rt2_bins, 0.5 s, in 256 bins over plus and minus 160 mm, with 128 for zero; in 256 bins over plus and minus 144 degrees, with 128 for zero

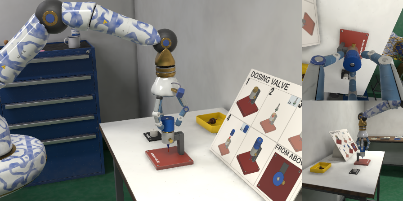R 590 -173 947, 0 0 -100, -90 44 0, 49, tips 0 -32 146, 28 17 146, -28 16 146. Camera 144 -1215 1351, 34 90 -28, 93 -36 -4

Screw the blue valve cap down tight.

0 128 128 128 128 128 127 190 128 133 128 124 126 128 133 125 128
